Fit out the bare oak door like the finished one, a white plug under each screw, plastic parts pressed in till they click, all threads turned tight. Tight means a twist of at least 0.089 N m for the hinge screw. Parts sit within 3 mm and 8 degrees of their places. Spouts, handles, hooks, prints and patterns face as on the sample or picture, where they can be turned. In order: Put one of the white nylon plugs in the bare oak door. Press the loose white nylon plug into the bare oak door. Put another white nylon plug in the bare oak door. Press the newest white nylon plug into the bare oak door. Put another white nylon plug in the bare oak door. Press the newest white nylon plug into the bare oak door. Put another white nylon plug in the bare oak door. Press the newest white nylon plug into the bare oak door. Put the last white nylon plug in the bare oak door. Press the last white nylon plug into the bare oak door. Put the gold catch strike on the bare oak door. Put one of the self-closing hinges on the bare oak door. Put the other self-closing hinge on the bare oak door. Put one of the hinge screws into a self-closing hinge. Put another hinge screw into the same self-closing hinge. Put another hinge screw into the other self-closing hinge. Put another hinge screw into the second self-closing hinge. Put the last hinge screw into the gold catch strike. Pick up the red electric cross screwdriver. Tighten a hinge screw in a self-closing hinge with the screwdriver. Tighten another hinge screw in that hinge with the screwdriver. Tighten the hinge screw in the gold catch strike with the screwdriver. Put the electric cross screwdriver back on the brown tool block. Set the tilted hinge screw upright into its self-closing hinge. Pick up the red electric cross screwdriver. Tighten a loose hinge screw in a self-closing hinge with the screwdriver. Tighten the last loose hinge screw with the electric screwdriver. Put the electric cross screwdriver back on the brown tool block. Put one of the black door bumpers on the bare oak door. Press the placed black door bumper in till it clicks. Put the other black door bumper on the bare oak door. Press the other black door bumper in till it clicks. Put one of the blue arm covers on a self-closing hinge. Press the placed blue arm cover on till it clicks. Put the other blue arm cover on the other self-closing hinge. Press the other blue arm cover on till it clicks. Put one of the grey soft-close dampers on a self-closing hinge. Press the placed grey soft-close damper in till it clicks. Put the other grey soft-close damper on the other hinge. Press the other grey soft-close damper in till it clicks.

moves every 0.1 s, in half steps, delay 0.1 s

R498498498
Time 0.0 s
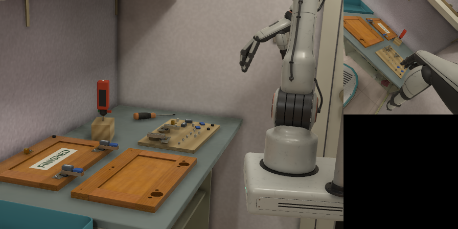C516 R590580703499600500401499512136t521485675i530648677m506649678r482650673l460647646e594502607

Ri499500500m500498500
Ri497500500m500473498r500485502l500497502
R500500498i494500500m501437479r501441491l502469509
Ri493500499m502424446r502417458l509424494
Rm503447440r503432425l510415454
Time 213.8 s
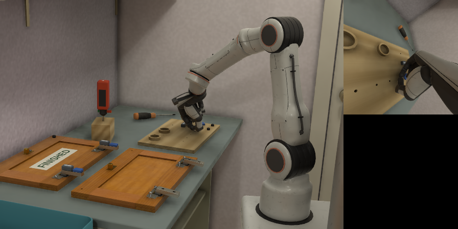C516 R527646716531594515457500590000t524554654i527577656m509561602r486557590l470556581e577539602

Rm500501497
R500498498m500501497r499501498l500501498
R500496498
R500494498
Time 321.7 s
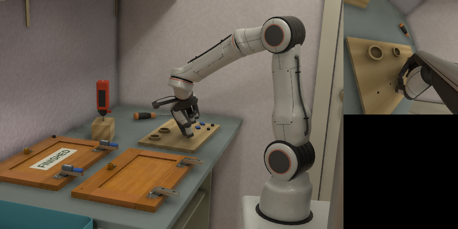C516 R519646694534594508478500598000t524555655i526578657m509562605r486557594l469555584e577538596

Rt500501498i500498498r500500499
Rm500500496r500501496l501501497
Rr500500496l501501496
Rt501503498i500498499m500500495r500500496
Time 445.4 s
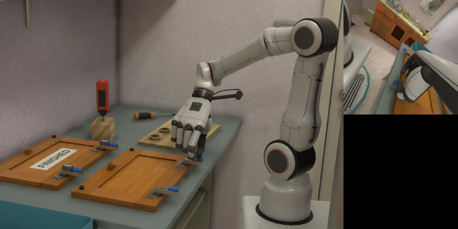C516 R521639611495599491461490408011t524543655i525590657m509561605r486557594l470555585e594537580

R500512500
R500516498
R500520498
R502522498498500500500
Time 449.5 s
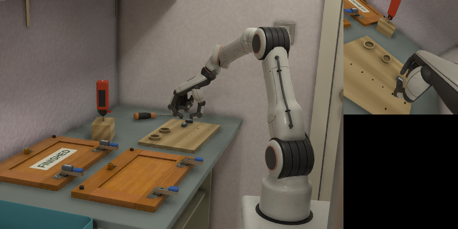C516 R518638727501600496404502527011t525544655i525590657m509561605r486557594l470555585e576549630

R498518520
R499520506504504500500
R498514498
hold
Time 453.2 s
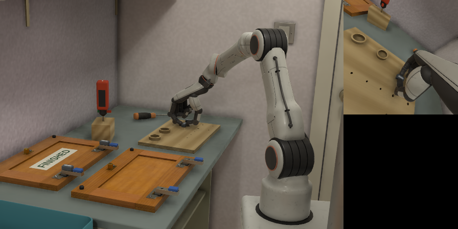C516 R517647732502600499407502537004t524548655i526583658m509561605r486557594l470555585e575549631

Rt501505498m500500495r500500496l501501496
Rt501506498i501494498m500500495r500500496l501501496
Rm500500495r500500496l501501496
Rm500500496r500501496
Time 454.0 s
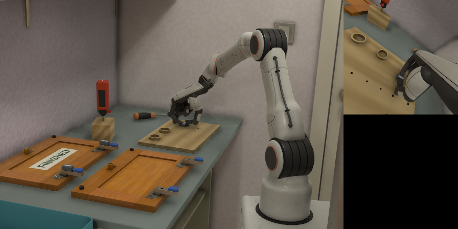C516 R517647732502600499407502537003t525548654i526583656m509562594r486558585l470557576e575549631

R500486500
R502482498m500502498r499502498l500501498
R502480498
R500474496
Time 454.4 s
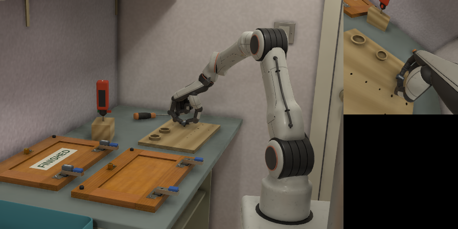C516 R517645732502600499407502537003t525548654i526583657m509563590r486559580l469559573e575549631

R499464494
R499462486500496500500
R498470476500490502500
R497484460500484502500
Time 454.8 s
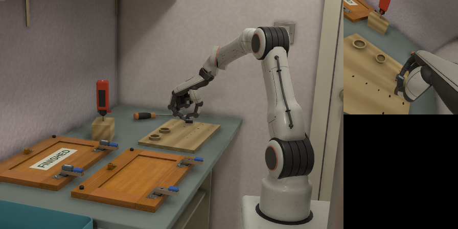C516 R517638730502600499407502536004t525548654i526583657m509564589r485560580l469559572e576548628

R497494442500478500500
R496498426500472500500
R497500416498466500500
R496500410498464500500
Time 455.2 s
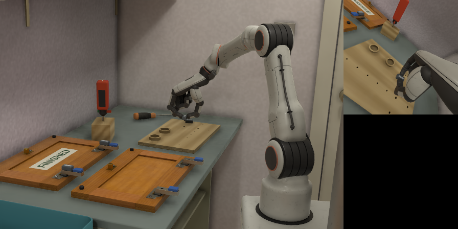C516 R516636719501600500402501521004t525548654i526583657m509564589r485560580l469559572e577545622

R494498408498464498500
R494498408498464498500
R494500408496462500500
R494500406496462500500
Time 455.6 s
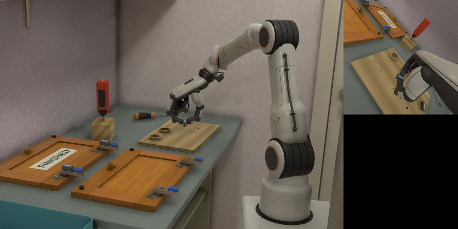C516 R515636700501600501400501495004t525548654i526583657m509564589r485560580l469559572e579541613

R496500408498464498500
R494498408498464498500
R494498408496462500500
R494500408496462498500
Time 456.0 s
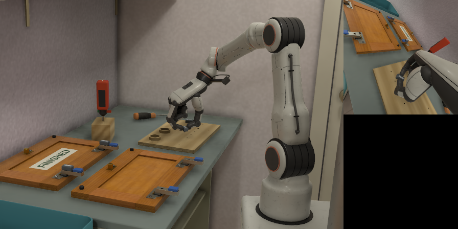C516 R514637683501600502404501471004t525548654i526583657m509564589r485560580l469559572e580539605

R496500408496464498500
R494500406496462498500
R494500408498462498500
R494500408498464500500
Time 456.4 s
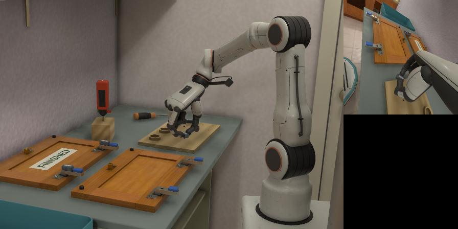C516 R513636661500600502418501443004t525548654i526583657m509564589r485560580l469559572e582537598

R496500408496464500500
R496500410496464498500
R494500410498464498500
R495500414498466498500
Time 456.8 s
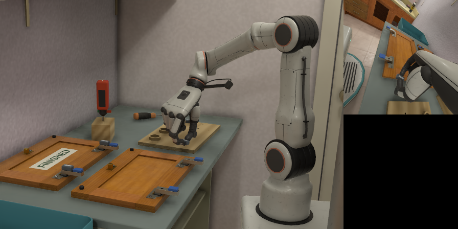C516 R512637641500600502436502423004t525548654i526583657m509564589r485560580l469559572e585537591

R496500424496470498500
R497500440496476498500
R498498454498482500500
R497500470498488500500
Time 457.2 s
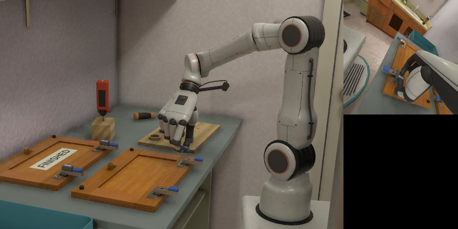C516 R511637626501600502454502411004t525548654i526583657m509564589r485560580l469559572e588537587

R499506486
R500508496498498500500
hold
R500500500498500500500
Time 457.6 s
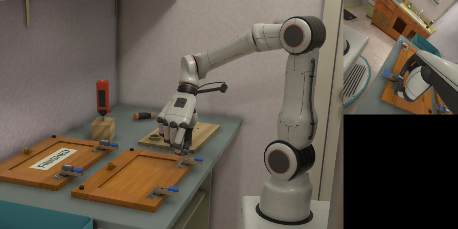C516 R511638621500600502461502408004t525548654i526583657m509564589r485560580l469559572e588537586

hold
hold
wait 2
R502500502
hold
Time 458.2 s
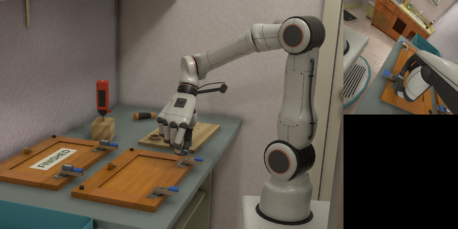C516 R511638621500600501461501408004t525548654i526583657m509564589r485560580l469559572e588537587

hold
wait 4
R510500495500498500500
R517502492500494500500
R521502490500494500500
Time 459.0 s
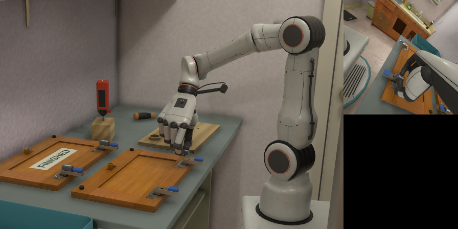C516 R512638621500600501461501408004t525548654i526583657m509564589r485560580l469559572e588537586

R517502492500494500500
R512502495
R504504498
R500502500
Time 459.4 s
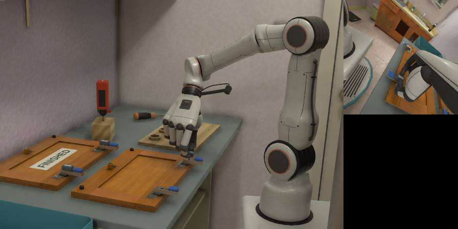C516 R515639619500600501465501406004t525548654i526583657m509564589r485560580l469559572e590537584

hold
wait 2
R500500500
R500502500
R500504500
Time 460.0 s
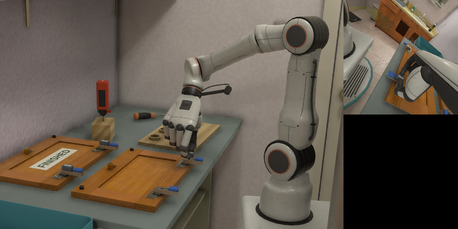C516 R515639619500600501465501406004t525548654i526583657m509564589r485560580l469559572e590537585

R500506500
hold
hold
hold
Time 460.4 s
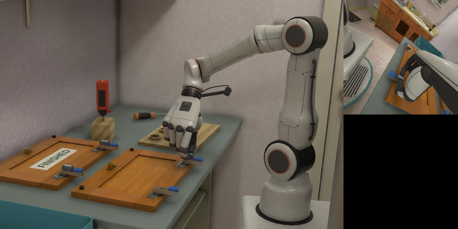C516 R515640619500600501465501406004t525548654i526583657m509564589r485560580l469559572e589537585

R500502500
R500504500
hold
hold
hold
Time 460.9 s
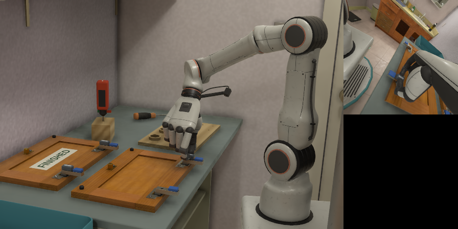C516 R515641619500600501465501406004t525548654i526583657m509564589r485560580l469559572e589537585

Rt500502499i501497498
Rt499500500i500499500
R502500500t500499500i500501500
Rt500499500i499502500
Rt501498500i500503500
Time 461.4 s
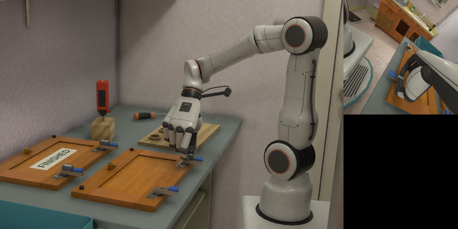C516 R515641619500600501465501406005t524547654i526583657m509564589r485560580l469559572e589537585

Rt501497500i500503500
Rt500496500i499504500
Rt500498500i500504500m500498507r500500504l501498505
Ri500503500m500499508r500498505l500498504
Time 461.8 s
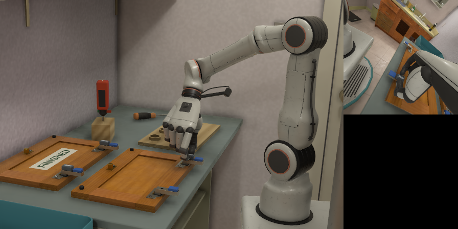C516 R515641619500600501465501406011t525544654i525587657m509564589r485560580l469559572e589537585

Ri500501500m500500508r501498510l500497508
Rm499500509r500498507l500499505
Rr500499506l501500504
Rm500499505l501500502
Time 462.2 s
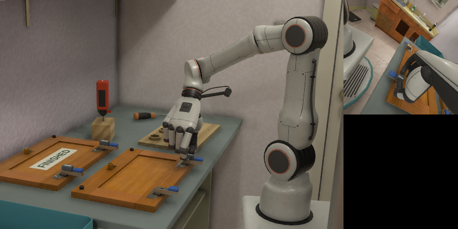C516 R515641619500600501465501406012t525543654i525590657m509562600r486557589l469556580e589537585

Rr500500503l501500502
Rm500500502l500500502
R500494500l501500502
R500484500r500500501
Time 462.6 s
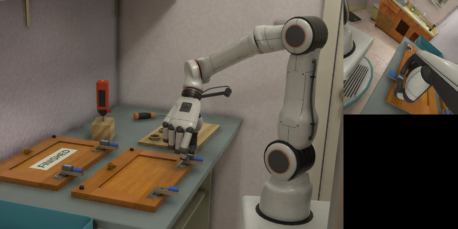C516 R515641619500600501465501406012t525543654i525590657m509561605r486557593l469556583e589537585

R500480498l501499501
R498484496496500500500
R495490490492500503500
R494496482486500505500
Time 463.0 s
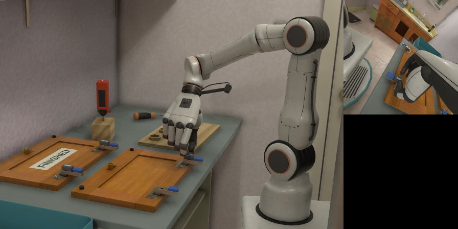C516 R515637619500600500465500406012t525543654i525590657m509561605r486557594l470555584e590537584

R494500478486500505500
R494502482488500503500
R495502488492500503500
R498506496
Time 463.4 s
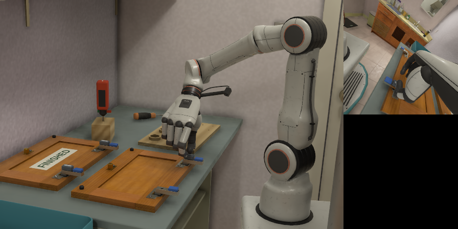C516 R514637614497600491465491407012t525543654i525590657m509561605r486557594l470555584e589537586

R500510500
R502512500
R502516500
R502518500t500499502
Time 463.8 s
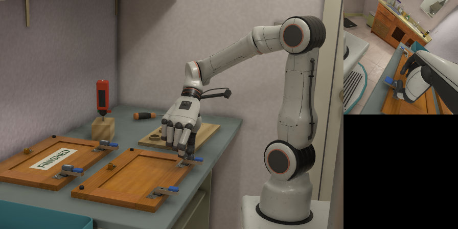C516 R513638614496599490465490407011t524544653i525590657m509561605r486557594l470555584e588537586

R500522498
R500526496t500498505
R502528496
Rt499497506
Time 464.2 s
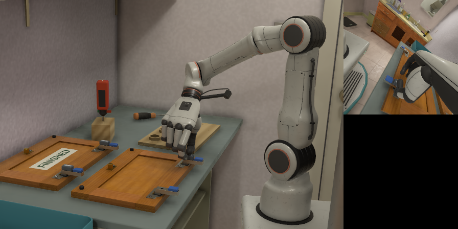C516 R513639615496600492465491407009t525546651i525590657m509561605r486557594l470555584e588536586

Rt499496507
Rt500495508
Rt500494508
R499520494t500493509
R499508494t499492509
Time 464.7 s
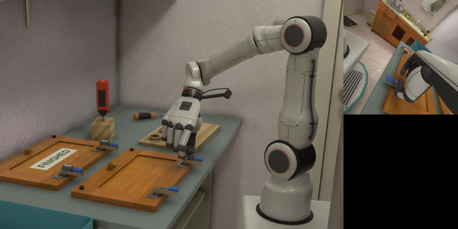C516 R513639615496600492465491407008t524546651i525590657m509561605r486557594l470555584e588537586

R500500496t499492509
R500498498
R500494500t500493505
R502488504
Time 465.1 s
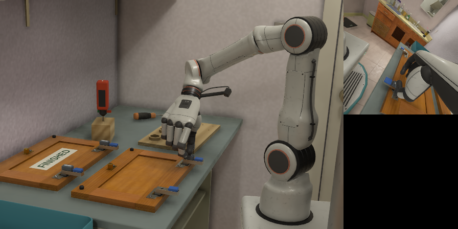C516 R513637614496600491465490407011t524543658i525590657m509561605r486557594l470555584e589537586

R504488518498510500500t500495501
R505492538498524498500t500501497
R507496562498538496500t500505495
R509498584499552494500
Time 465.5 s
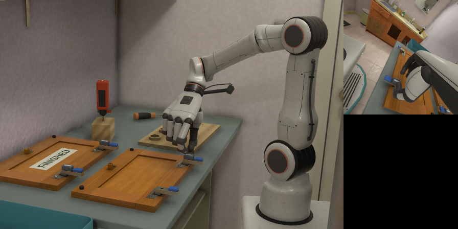C516 R514635619496599490454489412016t524539659i525590657m509561605r486557594l470555584e589537585

R510500595501560494500t500503497
R513500601501566494500
R513500603501566494500
R513500605503566494500
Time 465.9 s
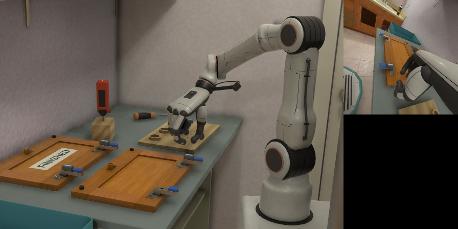C516 R516635640497599490419491441012t524543655i525590657m509561605r486557594l470555584e588537587

R511500603505566494500
R511498603505566494500
R511498601506566496500
R513498603506568496500
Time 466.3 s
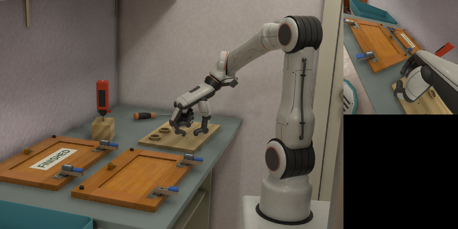C516 R518635663498600491401496486012t524543655i525590657m509561605r486557594l470555584e587537589

R513498603506568496500
R511498601506566496500
R511498603505566494500
R511498601506566496500
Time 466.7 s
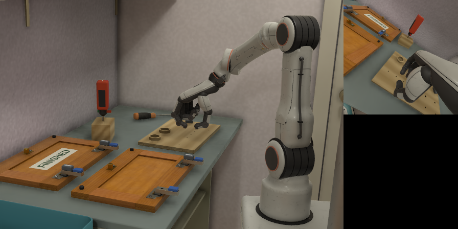C516 R521635685498600492407501535012t524543655i525590657m509561605r486557594l470555584e586537591

R508498598508564495500
R508496592508558495500
R507496584506554496500
R507496580506552496500
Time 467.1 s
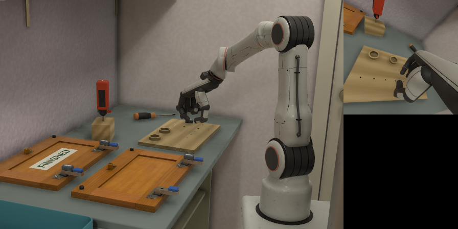C516 R523635703498600493428503569012t524543655i525590657m509561605r486557594l470555584e584537597

R504498576506548496500
R504498576508548497500
R505498578508550497500
R505496578506550496500
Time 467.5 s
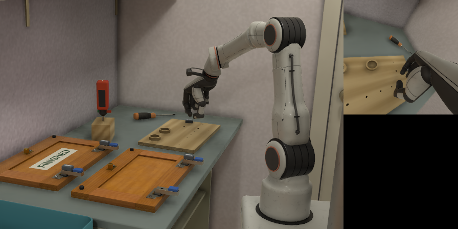C516 R525635721498600495459504591012t524543655i525590657m509561605r486557594l470555584e581539605

R505496580504552496500
R507498582504554496500
R506510566506542496500
R502526542506528496500
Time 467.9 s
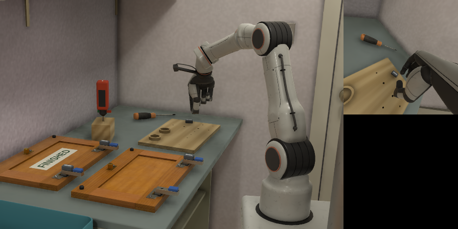C516 R527635740499600496501504600012t524543655i525590657m509561605r486557594l470555584e574543617

R500534520504514498500
R499532506
R498518498
R498508496
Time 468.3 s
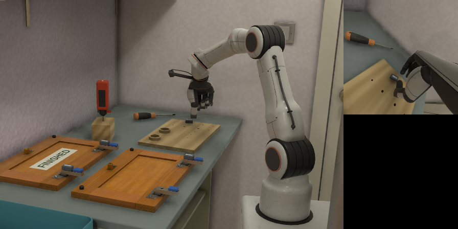C516 R527642745500600497511503599012t524543655i525590657m509561605r486557594l470555584e571546624

hold
hold
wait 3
R502496496
hold
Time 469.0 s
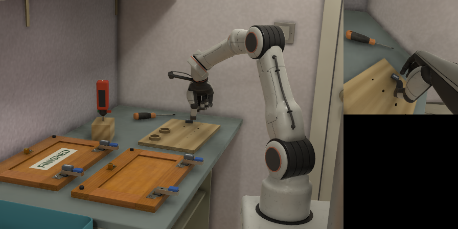C516 R527643744500600498510502599012t524543655i525590657m509561605r486557594l470555584e570546624

hold
R500498498
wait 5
R496500500
R490506501
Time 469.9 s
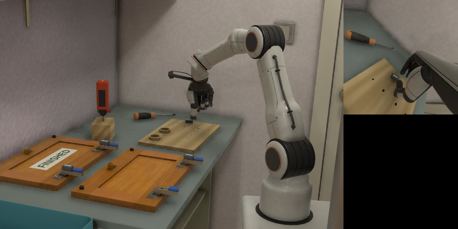C516 R527643744500600498510502599012t524543655i525590657m509561605r486557594l470555584e571546623

R486512499500502500500
R486516499
R490514501
R496512500
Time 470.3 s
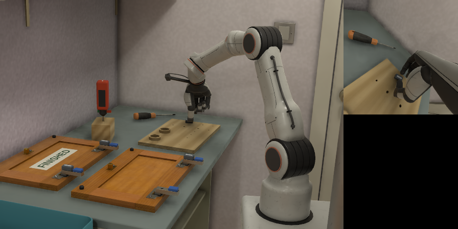C516 R524646745500600498511502599012t524543655i525590657m509561605r486557594l470555584e569547625

R498506498
hold
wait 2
Rt500504500i500495500
hold
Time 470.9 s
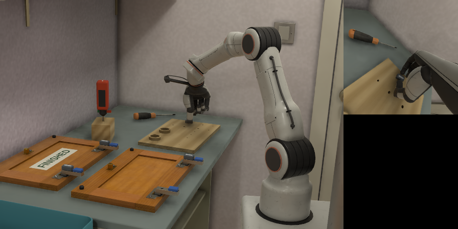C516 R523647745500600498511502599012t524543655i525590657m509561605r486557594l470555584e568548626

Ri501494500
Rt500503500i501494500
Ri501494500
Rt500499500i500499499
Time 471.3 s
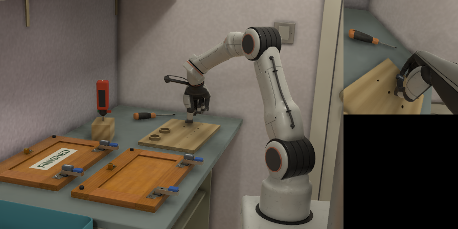C516 R523647745500600498511502599005t524547655i526584657m509561605r486557594l470555584e568548626

Rt500501499i500497498m500500499r500500499l500500499
Rt501504498i501496497m500500496r500500496l500501497
Rt501506497i501495497m500499495l501501496
Rm500500495r500500496l501501496
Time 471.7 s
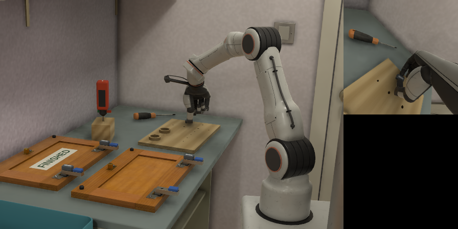C516 R523647745500600498511502599004t524547655i526582657m509562604r486557593l470556583e568548626

Rt500506498i500494498m500500495r500500496l501501496
Rm500500496r500500496
Ri501494498m500500496r500501496l500501497
Rm500500496r500501496l500501497
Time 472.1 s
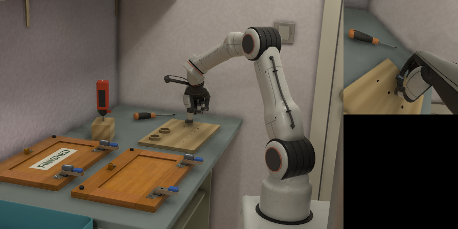C516 R523647745500600498511502599003t524548654i526582657m509561598r486557588l470557578e568548626

Rm500500496r500501496l500501497
Rm500500496r499501496l500501497
R502496498
R502492498m500502498r499502498l500501498
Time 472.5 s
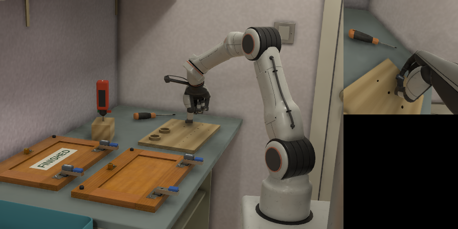C516 R523647745500600498511502599003t524548654i526582657m509561592r486558582l469558574e568548626

R500486498
R500482498
R500478498m500501499r500502499
R502470498
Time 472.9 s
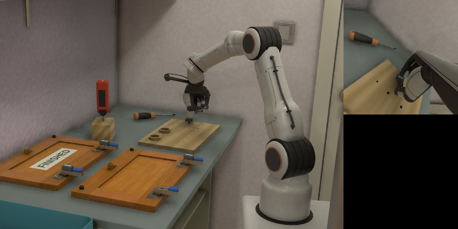C516 R523645745500600498511502599004t524548654i526582657m509563590r486560580l469559572e569548625

R500456496
R499454484
R497466468
R493482446500502500500
